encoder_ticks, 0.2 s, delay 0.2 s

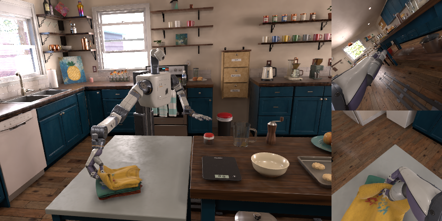R joints 34 64 18 28 31 -64 79, 401 -896 884, 63 4 -77, -47 -77 -43, 0, tips 14 40 124, 20 54 125, 4 54 125, -12 49 122, -28 51 109. L joints -50 59 -10 127 -65 -32 111, 337 298 771, 49 -10 -87, -87 6 -50, 29, tips 56 -104 74, 27 -143 97, 5 -154 102, -18 -145 97, -40 -123 85. Torso joints 685. Base. Camera 1265 -1487 1481, -58 77 -27, 80 59 -4
2431,2780,2254,2365,2399,1325,2950,0,14,40,124,20,54,125,4,54,125,-12,49,122,-28,51,109,1477,2720,1931,3495,1314,1681,3313,29,56,-104,74,27,-143,97,5,-154,102,-18,-145,97,-40,-123,85,685,0,0,2048

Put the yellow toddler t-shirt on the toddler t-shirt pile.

2523,2785,2214,2277,2373,1344,2936,0,16,53,119,20,46,122,4,50,123,-12,50,122,-28,52,109,1477,2720,1931,3495,1314,1681,3313,29,56,-104,74,27,-143,97,5,-153,102,-18,-145,98,-40,-123,85,685,0,0,2048
